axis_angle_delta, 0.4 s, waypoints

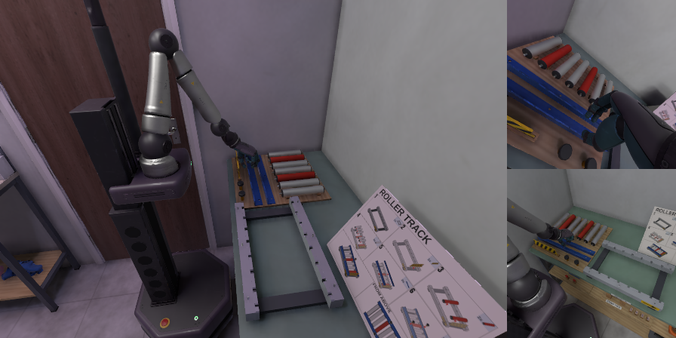R 411 122 143, 0 0 -100, 100 0 0, 22, tips 15 28 124, 24 65 125, 6 65 125, -10 40 66, -22 39 60. Base. Camera 325 -833 745, 9 83 -55, 99 -13 -3

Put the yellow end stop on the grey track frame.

position: -4.0 17.3 -1.7; rotation: 0.72 -0.35 0.59 0.3; gripper: 2.2; thumb: 0.0 0.0 0.0; index: 0.0 0.0 0.0; middle: 0.0 0.0 0.0; ring: 0.0 0.0 0.0; little: 0.0 0.0 -0.1
base: 0.0 0.0 0.0
